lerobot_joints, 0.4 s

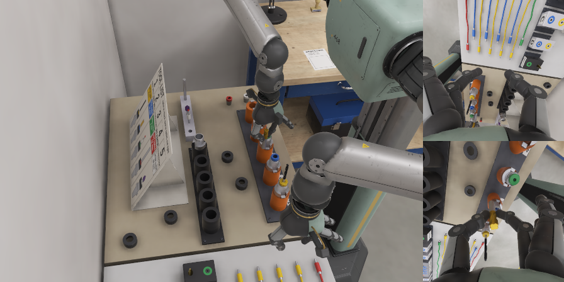R joints 101 6 -109 119 -69 6 0, 336 8 1068, -8 -3 -100, -92 -37 9, 8, tips 0 -15 144, 23 80 144, 0 11 146, -23 87 141. L joints 121 74 -122 120 -84 7 -46, 413 398 1133, -1 -1 -100, 100 0 -1, 40, tips 0 30 145, 23 -102 129, 0 -28 146, -23 -103 129. Torso joints 907. Base. Camera 706 761 1951, -17 -65 -74, -97 24 1
{"right_j1.pos": 101.1, "right_j2.pos": 6.3, "right_j3.pos": -109.2, "right_j4.pos": 119.3, "right_j5.pos": -68.8, "right_j6.pos": 5.8, "right_j7.pos": -0.4, "right_grip.pos": 7, "right_thumb_x.pos": 0.0, "right_thumb_y.pos": -15.1, "right_thumb_z.pos": 144.4, "right_index_x.pos": 23.0, "right_index_y.pos": 79.7, "right_index_z.pos": 144.4, "right_middle_x.pos": 0.0, "right_middle_y.pos": 10.8, "right_middle_z.pos": 146.2, "right_ring_x.pos": -23.0, "right_ring_y.pos": 87.3, "right_ring_z.pos": 141.1, "left_j1.pos": 121.3, "left_j2.pos": 74.0, "left_j3.pos": -122.3, "left_j4.pos": 120.4, "left_j5.pos": -84.2, "left_j6.pos": 6.6, "left_j7.pos": -45.7, "left_grip.pos": 32, "left_thumb_x.pos": 0.0, "left_thumb_y.pos": 29.7, "left_thumb_z.pos": 144.6, "left_index_x.pos": 23.0, "left_index_y.pos": -102.3, "left_index_z.pos": 129.4, "left_middle_x.pos": 0.0, "left_middle_y.pos": -28.4, "left_middle_z.pos": 146.4, "left_ring_x.pos": -23.0, "left_ring_y.pos": -102.8, "left_ring_z.pos": 129.1, "t1.pos": 907.0, "forward.pos": 0.0, "left.pos": 0.0, "turn_left.pos": 0.0}

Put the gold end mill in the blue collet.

{"right_j1.pos": 101.2, "right_j2.pos": 0.1, "right_j3.pos": -108.4, "right_j4.pos": 118.6, "right_j5.pos": -67.7, "right_j6.pos": 6.2, "right_j7.pos": 5.0, "right_grip.pos": 0, "right_thumb_x.pos": 0.0, "right_thumb_y.pos": -3.0, "right_thumb_z.pos": 139.5, "right_index_x.pos": 23.0, "right_index_y.pos": 77.5, "right_index_z.pos": 145.5, "right_middle_x.pos": 0.0, "right_middle_y.pos": -6.5, "right_middle_z.pos": 137.8, "right_ring_x.pos": -23.0, "right_ring_y.pos": 87.2, "right_ring_z.pos": 141.2, "left_j1.pos": 121.4, "left_j2.pos": 73.8, "left_j3.pos": -122.2, "left_j4.pos": 120.4, "left_j5.pos": -84.2, "left_j6.pos": 6.8, "left_j7.pos": -45.5, "left_grip.pos": 32, "left_thumb_x.pos": 0.0, "left_thumb_y.pos": 29.4, "left_thumb_z.pos": 144.5, "left_index_x.pos": 23.0, "left_index_y.pos": -102.2, "left_index_z.pos": 129.4, "left_middle_x.pos": 0.0, "left_middle_y.pos": -29.0, "left_middle_z.pos": 146.2, "left_ring_x.pos": -23.0, "left_ring_y.pos": -102.8, "left_ring_z.pos": 129.3, "t1.pos": 906.2, "forward.pos": 0.0, "left.pos": 0.1, "turn_left.pos": 0.0}
